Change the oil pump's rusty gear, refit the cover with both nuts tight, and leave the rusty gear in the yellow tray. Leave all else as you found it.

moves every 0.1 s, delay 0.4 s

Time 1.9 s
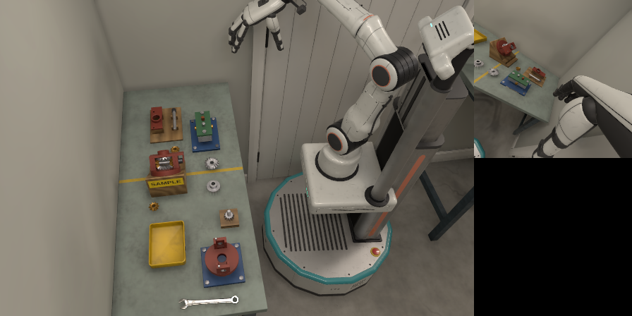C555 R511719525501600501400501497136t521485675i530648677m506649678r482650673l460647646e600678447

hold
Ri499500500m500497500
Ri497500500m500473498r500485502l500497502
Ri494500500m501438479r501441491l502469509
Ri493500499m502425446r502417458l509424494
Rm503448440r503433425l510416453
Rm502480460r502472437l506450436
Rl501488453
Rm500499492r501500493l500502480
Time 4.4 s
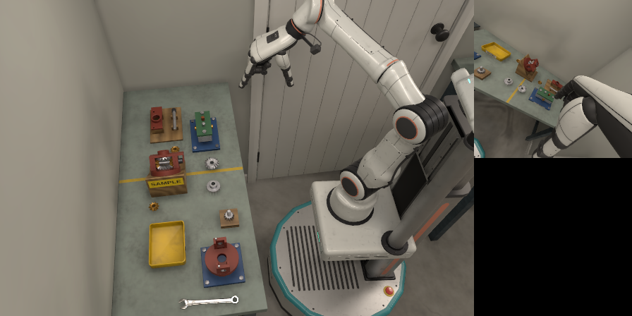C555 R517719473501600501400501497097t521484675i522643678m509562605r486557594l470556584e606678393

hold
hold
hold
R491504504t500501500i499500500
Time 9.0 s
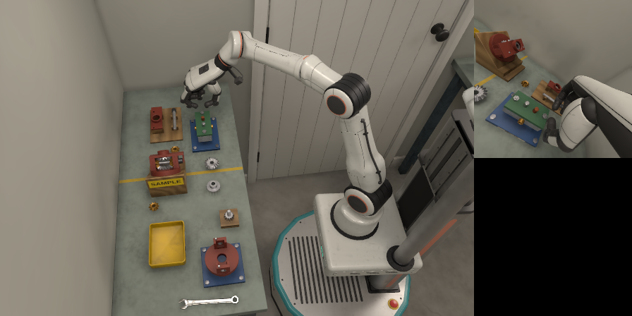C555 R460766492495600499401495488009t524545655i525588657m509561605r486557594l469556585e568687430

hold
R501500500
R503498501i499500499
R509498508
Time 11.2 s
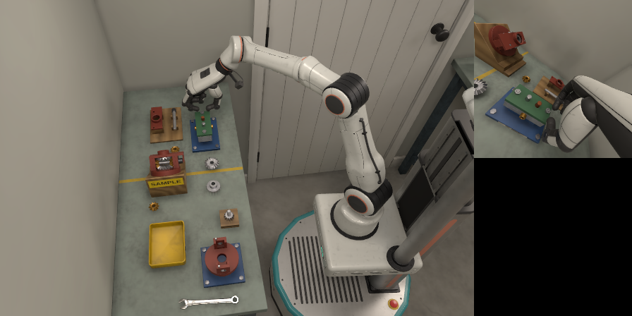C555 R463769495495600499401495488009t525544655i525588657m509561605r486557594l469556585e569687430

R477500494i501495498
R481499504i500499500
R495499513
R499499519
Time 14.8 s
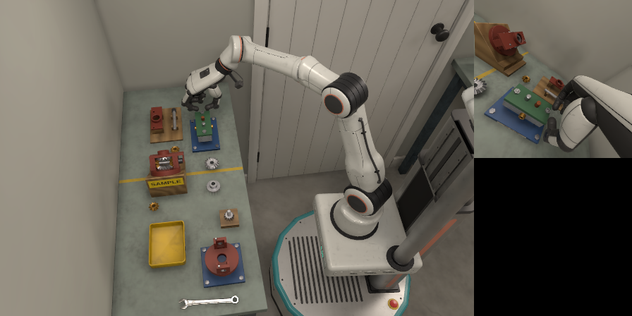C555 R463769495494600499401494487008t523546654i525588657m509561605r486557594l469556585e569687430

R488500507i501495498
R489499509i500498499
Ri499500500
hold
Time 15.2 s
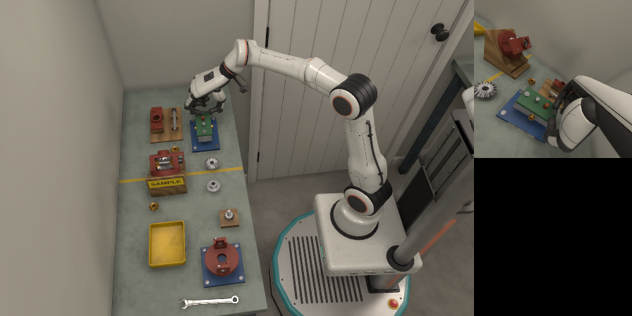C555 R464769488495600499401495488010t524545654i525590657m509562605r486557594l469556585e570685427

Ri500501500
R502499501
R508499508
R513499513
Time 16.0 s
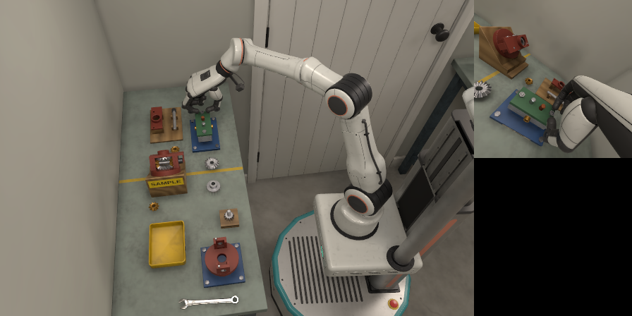C555 R462769494495600499401495487009t524545654i525589656m509562605r486557594l469556585e569687430

R491501484i501495499
R477501492
R481499504i500499499
R495499514
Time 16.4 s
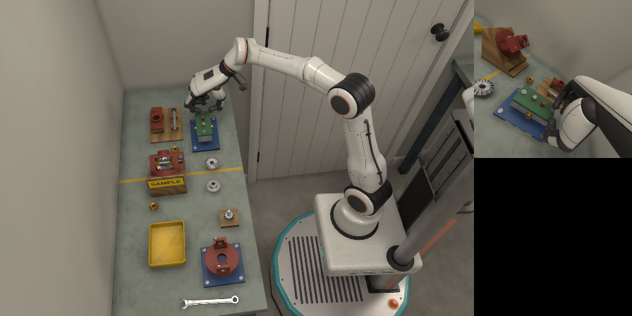C555 R464768490495600499401494488011t524545654i524592657m509562605r486557594l469556585e571685427

R499498519i499501500
R498499519t496502500
R510501513t496505499
R525500505t498504500
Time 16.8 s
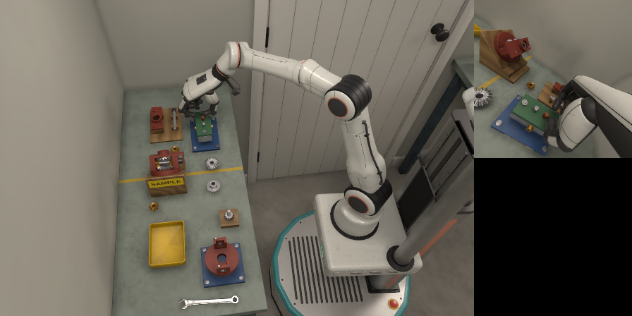C555 R457769488496600499401495487010t527543654i525588656m509562605r486557594l469556585e566687429

R521498494t500501500
R507498485
R502500481t501499500i500499500
R503500480
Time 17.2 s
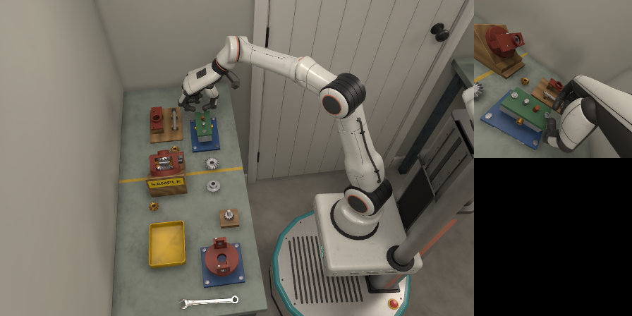C555 R460769495495600499401495487009t523545654i525589656m509562605r486557594l469556585e568688431

R491500485i501495499
R477500493
R481499504i500499500
R494500513
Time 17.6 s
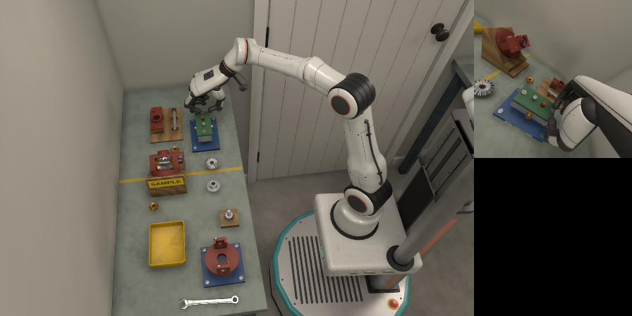C555 R463769490494600499401494488010t524545654i524592657m509562605r486557594l469556585e571685427

R499499519
R498499519t497503500
R510501513t497505499
R525500506t499504499
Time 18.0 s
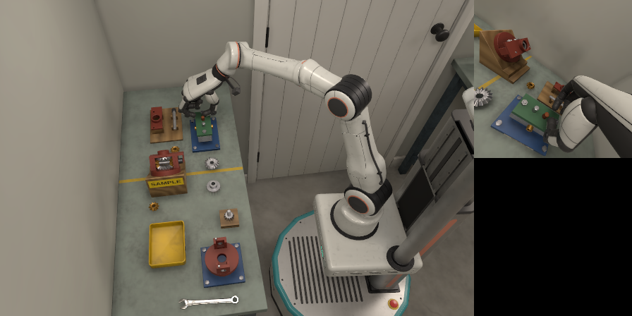C555 R457769488496600499401495487010t526543655i525588657m509561605r486557594l469556585e566687429

R521498495t500501500
R508498485t501499500
R503499480t501499500
R503501480
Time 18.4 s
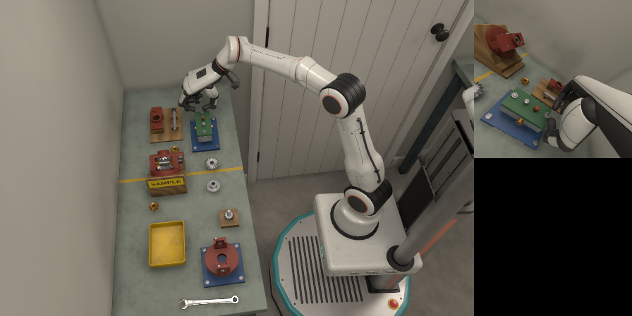C555 R460769495495600499401495487008t524545655i525588657m509561605r486557594l469556585e568688431

R491501485i501496498
R477500493i501496498
R481499504i500499499
R494500513
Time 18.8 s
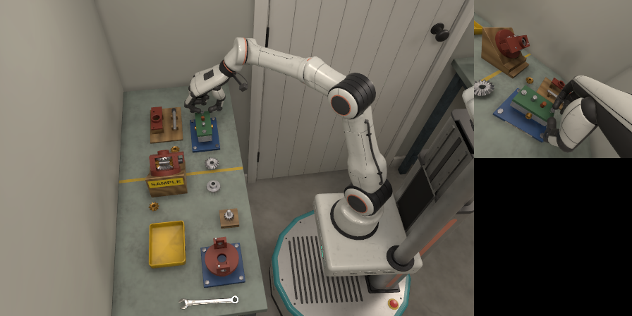C555 R464768490494600499401494488010t524545655i524592658m509562605r486557594l469556585e571685427

R499499519
R499500520t497503500i500500501
R510501514t496505499
R524500505t498504499
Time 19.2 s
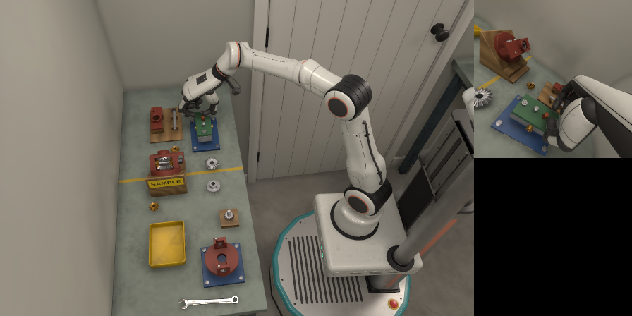C555 R457769488496600499401495487010t527544655i525588656m509561605r486557594l469556585e566687429

R520498494t500501500
R508498485t501499500
R503499481i500499499
R505501482
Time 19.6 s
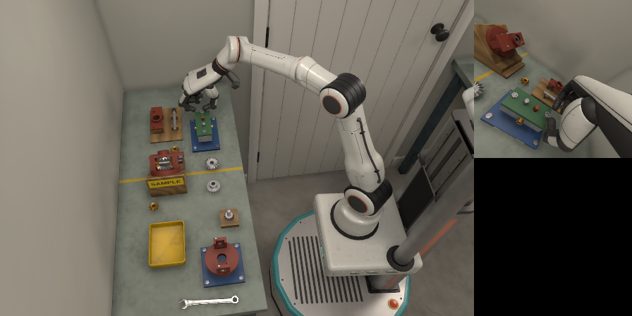C555 R460769495495600499401495487008t524545655i525588657m509561605r486557594l469556585e568688431

R497502494i500496498
R488500507i500495498
R489499509i500497499
Ri500499500
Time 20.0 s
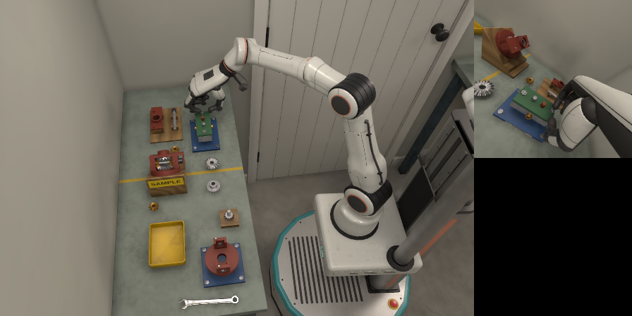C555 R463768490494600499401494488010t524545655i524592658m509562605r486557594l469556585e571685427

Ri500501500
hold
R502499500
R508499508
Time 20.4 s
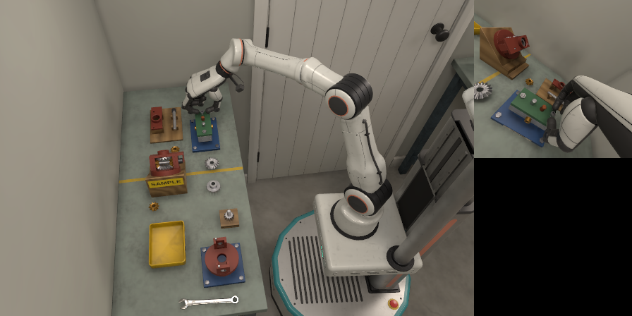C555 R460769491495600499401495487008t524545654i525587656m509561605r486557594l469556585e568687430

R513499513
R509499504
R503499489
R502500480i500499500
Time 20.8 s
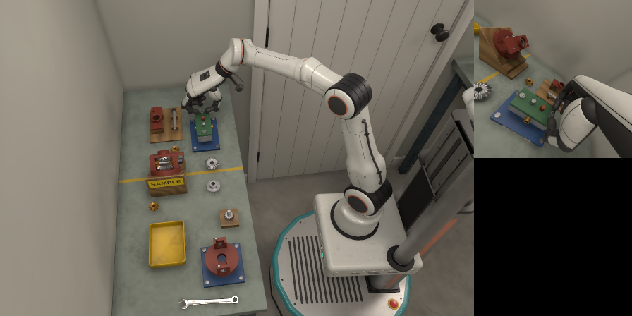C555 R461769492495600499401495487009t524545654i525589656m509562605r486557594l469556585e568687430

R503500479i500496500
R491501485
R477500493i500495499
R481499504i500499499
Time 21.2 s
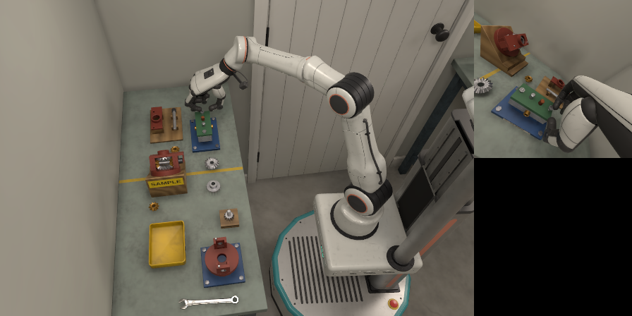C555 R463769492494600499401494488011t524545654i524592657m509562605r486557594l469556585e570686428

R495499513
R499499519i500501500
R498499519t497503499
R510500513t497505499
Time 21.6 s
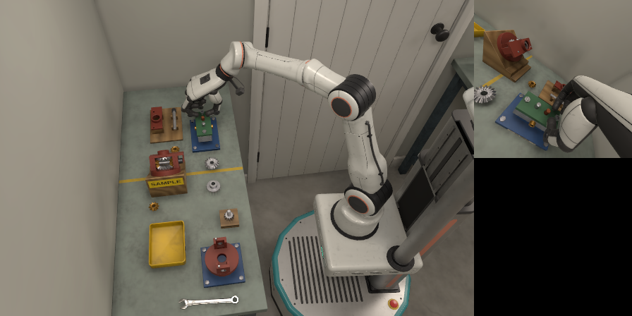C555 R458769487495600499401495487009t524545654i525588657m509561605r486557594l469556585e567687428

R525499505t499504499
R521498494t500501500
R507498485t501499500
R503500480
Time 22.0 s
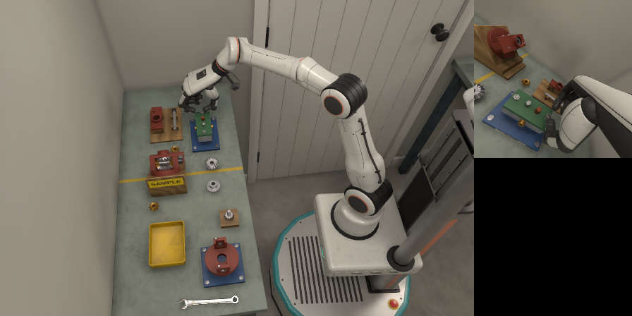C555 R457769494495600499401495487010t524544655i525588657m509562605r486557594l469556585e566689432

R504501482i501497499
R497501494i501495499
R488500507i500495499
R489500508i500497499
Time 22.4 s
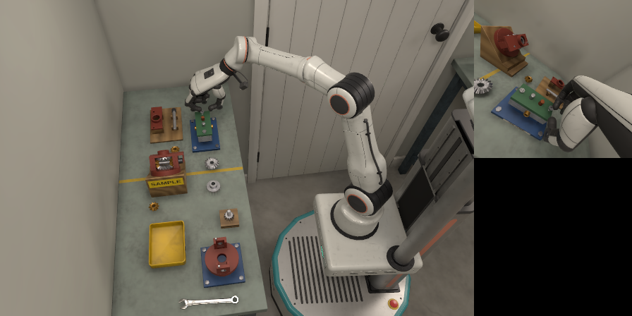C555 R463768492494600500401494488010t524545654i524592657m509562605r486557594l469556585e570685428

R496500503i499500500
Ri500501500
hold
R501499499500502500500
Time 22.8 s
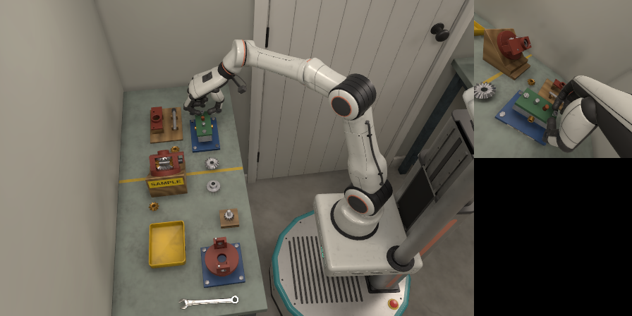C555 R461769491495600499401495487009t524545654i525587657m509561605r486557594l469556585e568687429

R501499499500512500500
R501499499500522500500
R502499499500526500500
R502499499501526500500
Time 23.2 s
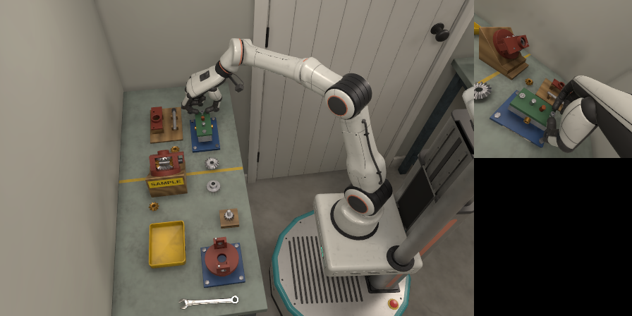C555 R460769491495600499401495488009t524545654i525588657m509562605r486557594l469556585e568687429

R502499499501525500500
R501499498501524500500
R501498499501517500500
R500498499
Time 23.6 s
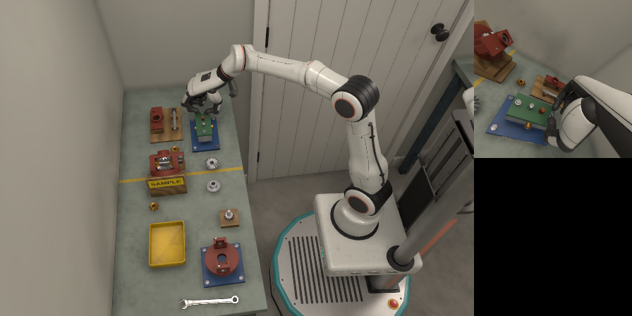C555 R461769491495600500402495519009t524545654i525588657m509562605r486557594l469556585e573683422

hold
hold
R501499500501499500500
R501499500501493500500
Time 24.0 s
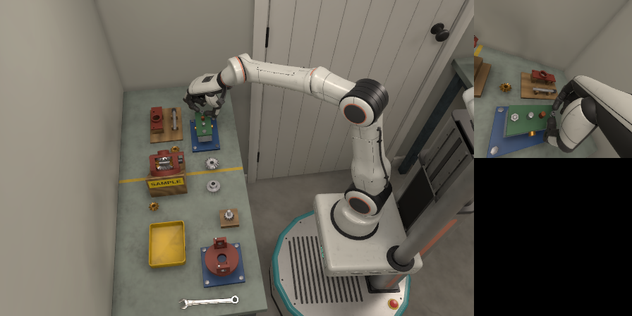C555 R461769491495600501412495547009t524545654i525588657m509562605r486557594l469556585e575681418

R500499500500487500500
R500499500500484500500
R500499500500484500500
R500499499499484501500
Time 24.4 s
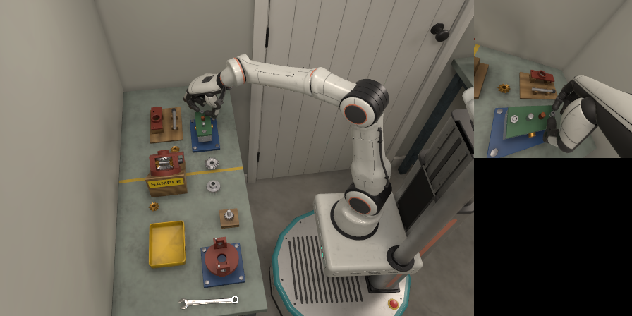C555 R461769491495600502411495545009t524545654i525588657m509562605r486557594l469556585e575681418

R500499500499484501500
R501499500500484501500
R500499499499484501500
R500498500499484500500
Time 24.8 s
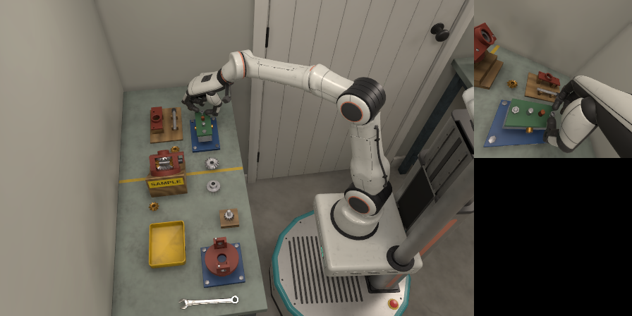C555 R460769491496600502403495523009t524545654i525588657m509562605r486557594l469556585e573683422

R500499499499485500500
R495499491499491500500
R492499486
R495499496
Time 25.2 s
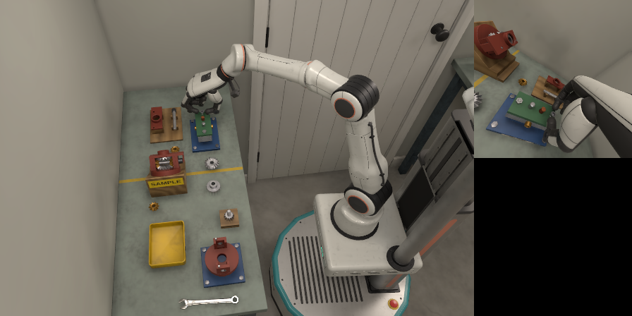C555 R460769491494600500400494498009t524545654i525588657m509562605r486557594l469556585e569686427

R499499510
R499500518
R497500517t498502500
R503500504t498504500
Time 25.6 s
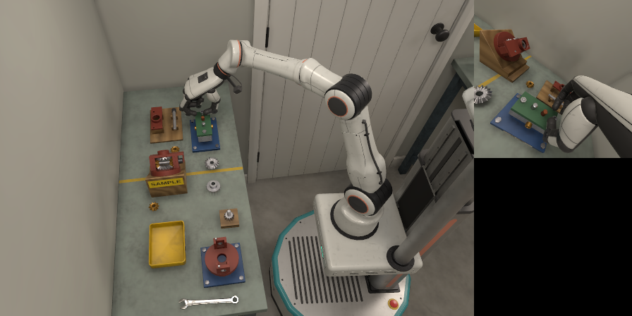C555 R458769487495600499401495487009t525544654i525588657m509562605r486557594l469556585e567687429

R511499491t499504500
R511498490
Rt500500499
Rt501499500
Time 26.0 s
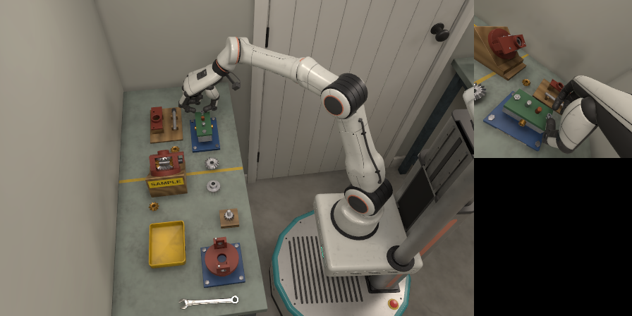C555 R457769494495600499401495487010t524544655i525588657m509562605r486557594l469556585e566689432

hold
R501499499500502500500
R501499499500512500500
R502499499500522500500
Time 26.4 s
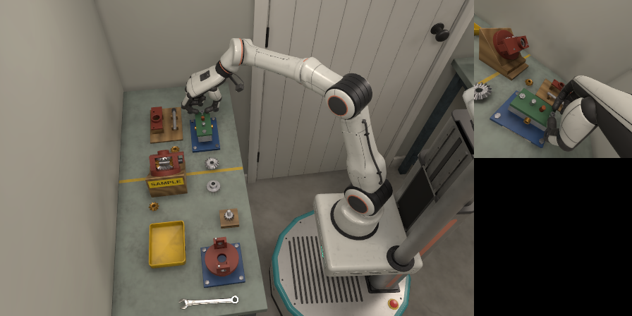C555 R460769491495600499401494487008t524546654i525588657m509562605r486557594l469556585e568687429

R502499499501527500500
R502499499501527500500
R501499499501524500500
R501499499501522499500
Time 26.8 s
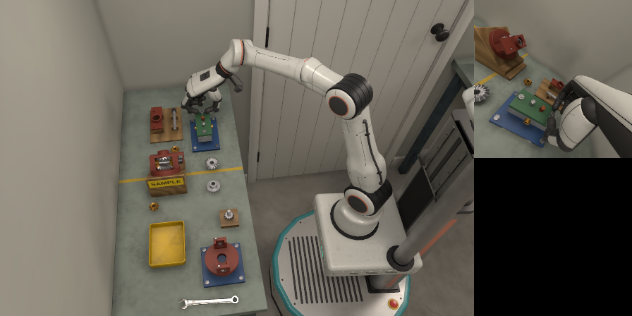C555 R460769491495600499400495500008t525546655i525588657m509562605r486557594l469556585e570685426

R501499499501518499500
R501499499501510500500
Rt500499500
hold
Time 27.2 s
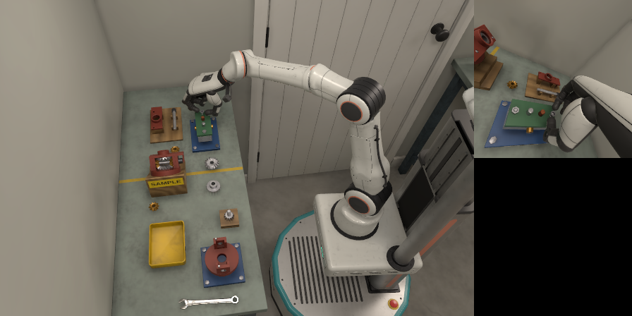C555 R461769491495600501407495537008t525546655i525588657m509562605r486557594l469556585e574682419

hold
Rt500505500i500496500
Ri500495500
Ri501495500
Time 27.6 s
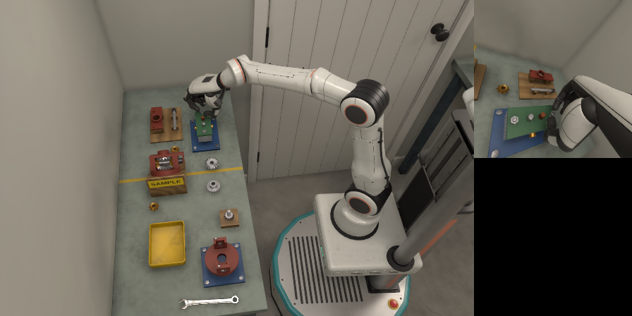C555 R461769491495600502413495549009t525545655i525588657m509562605r486557594l469556585e575681417

Rt500503500i501495500
R500499500500499500500i501495500
Rt500499500i500499500
Rt500501498i500498498r500500499l501500499
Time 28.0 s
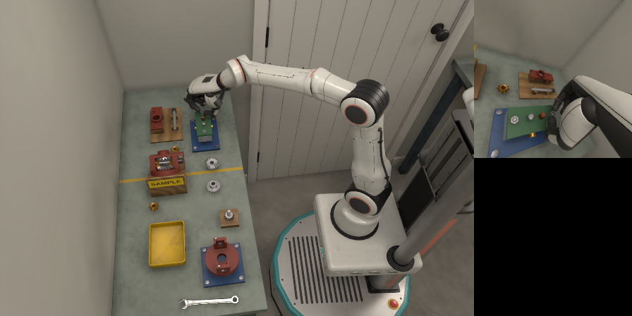C555 R461769491495600502413495549002t525550655i525584657m509561605r486557594l469556585e575681417

R501499499500498500500t500504497i500496497m500500496r500500496l501500496
R501499499500490500500t501507497i501493497
R501499500500483500500i501494497m500500495r500500496l501501496
R500498500500478501500i501493497m500500495r500500496l501501496
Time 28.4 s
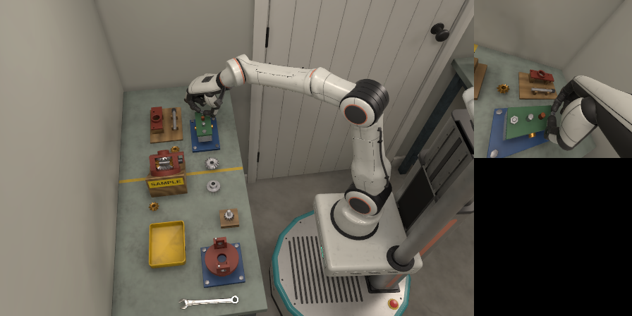C555 R461769491495600502412495548001t525550655i526582657m509561605r486557593l470556585e575681417

R500498500500474501500t500506498r500501496
R499498500500473501500m500500496r500501496l500501497
R500498500499473501500m500500496r500501496l500501497
R500498499499473501500
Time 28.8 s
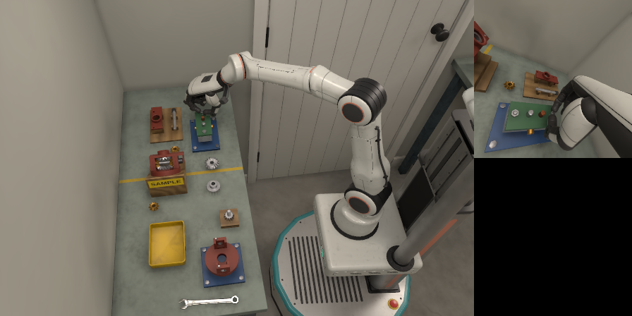C555 R461769491496600502404495527000t525551654i526581656m509562599r486557588l470557579e573682421

R500499499499473501500m500500496r500501496l500501497
R500499500499473500500
R500499500499473500500m500501497r499502498l500501498
R500499499499473500500
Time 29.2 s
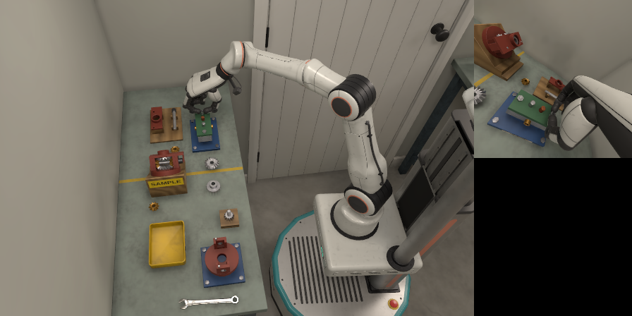C555 R460769491495600500401495487000t524551654i526580656m509562594r486558583l469558575e568687429

R500499499499473500500m500502498r499502499
R500499499499473499500
R500499498499474499500
R500499498499482499500
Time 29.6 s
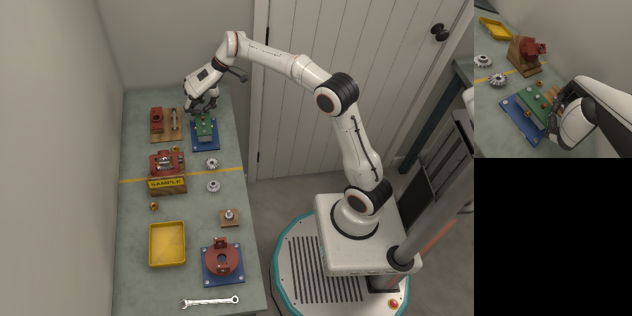C555 R460769491495600498414494449000t524551654i526580656m509563590r486559580l469559573e560695439

R501498499499492499500
R502496499
R501495499
R501494499
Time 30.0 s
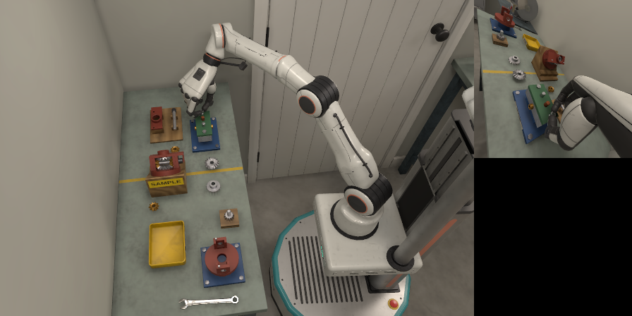C555 R459769491496600496437495422000t524551654i526580656m509564589r485560580l469559573e551707448

R501493498
R501494499
R501496499
hold
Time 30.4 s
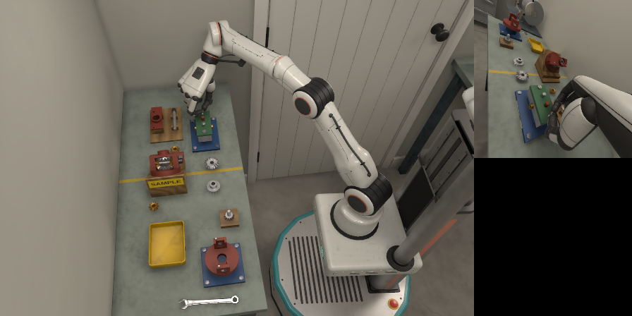C555 R460767491497600495439494421000t524551654i526580656m509564589r485560580l469559573e550708449

hold
R503495502500504500500
R505491505500510500500
R507491510500517500500
R509496514501522500500
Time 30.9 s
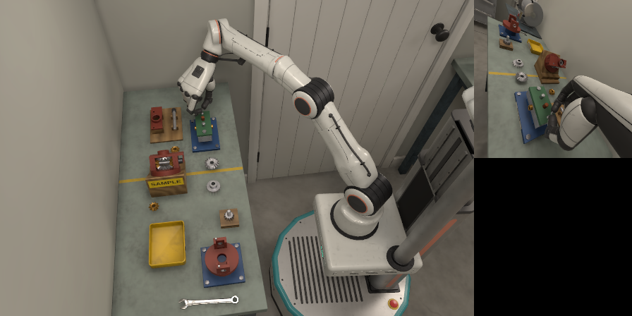C555 R460766491497600495438494421000t524551654i526580656m509564589r485560580l469559573e550708449

R510498516501525501500
R510498515501526501500
R511499515501526501500
R511499515501526501500
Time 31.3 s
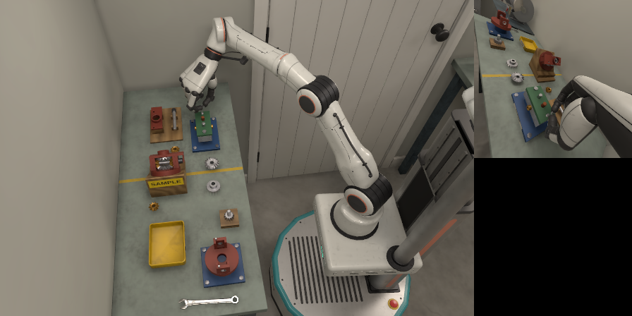C555 R461763494497600496425495434000t524551654i526580656m509564589r485560580l469559573e556701446

R511498516501526500500
R510499516501526500500
R509500515501526500500
R510502515501526500500
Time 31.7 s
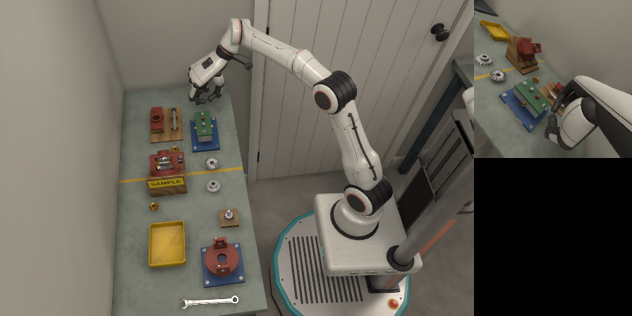C555 R465764501495600497405495468000t524551654i526580656m509564589r485560580l469559573e565692439

R510509515502526500500
R510516516502526500500
R509522515501526500500t502506497r500501499
R510525515501526499500
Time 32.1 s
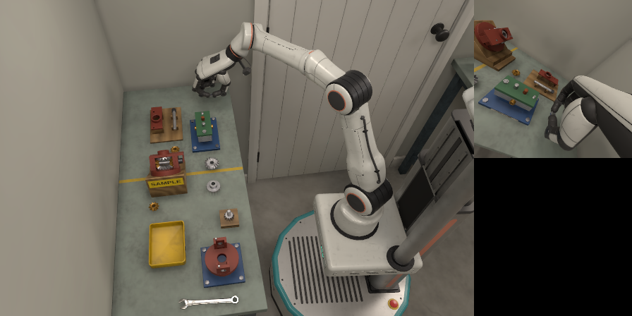C555 R469764509495600499400495507000t524551654i526580656m509564589r485560580l469559573e571687432

R509524515502525499500
R508522514502524500500
R508522513502522500500
R507523512502520499500
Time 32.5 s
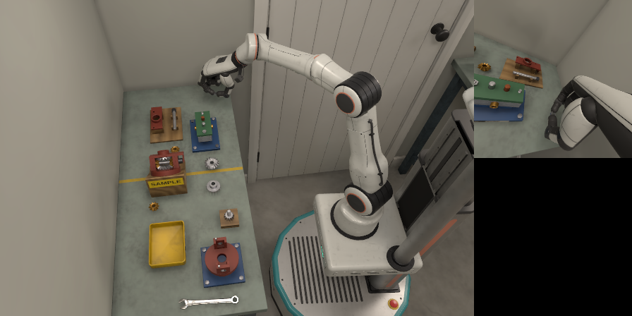C555 R474772516495600500411496545000t524551654i526580656m509564589r486561579l469559573e574685428

R505521508501514499500
R503517504501508499500
R502511501
hold
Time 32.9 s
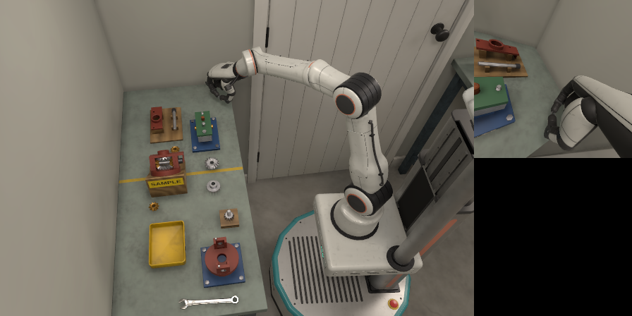C555 R477782523496600503431495573000t525551654i526580656m509564589r486561579l469559573e572685428

hold
hold
hold
Rt501504499i501496498
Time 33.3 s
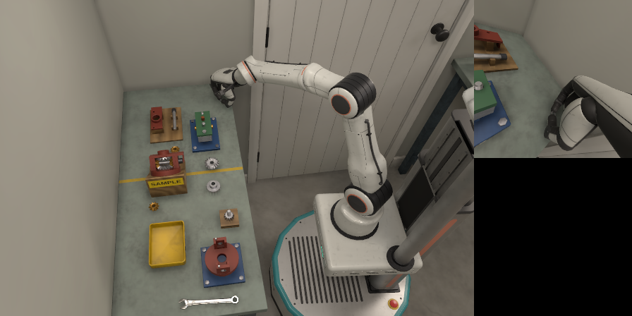C555 R478788524497600503440495580000t525551654i526580656m509564589r486561579l469559573e570686429

Rt500501500i500500501
Rt500499500i500502501
Rt500498500i499503501
Rt500497500i499503500
